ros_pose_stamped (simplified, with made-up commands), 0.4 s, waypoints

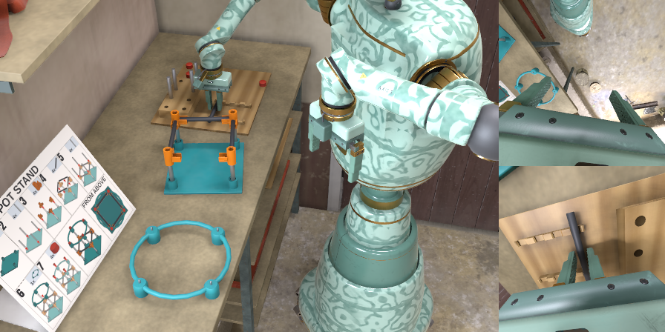R 334 -486 34, 0 0 -100, 82 -58 0, 21. L 313 253 379, 0 0 -100, -23 97 0, 110. Base. Camera 807 1109 1228, -26 -71 -66, -93 37 -4
right_pose: {position: {x: 0.3337, y: -0.4859, z: 0.0344}, orientation: {x: -0.888, y: -0.460, z: -0.002, w: 0.002}}
right_gripper: {position: 0.0210}
left_pose: {position: {x: 0.3127, y: 0.2526, z: 0.3792}, orientation: {x: -0.115, y: 0.993, z: 0.000, w: 0.002}}
left_gripper: {position: 0.1100}
base: {forward: 0.0000, left: 0.0000, turn_left: 0.000}

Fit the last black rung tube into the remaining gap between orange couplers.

right_pose: {position: {x: 0.3344, y: -0.4860, z: 0.0258}, orientation: {x: -0.888, y: -0.460, z: -0.003, w: 0.001}}
left_pose: {position: {x: 0.3126, y: 0.2526, z: 0.3792}, orientation: {x: -0.115, y: 0.993, z: 0.000, w: 0.002}}
base: {forward: -0.0001, left: 0.0000, turn_left: 0.000}
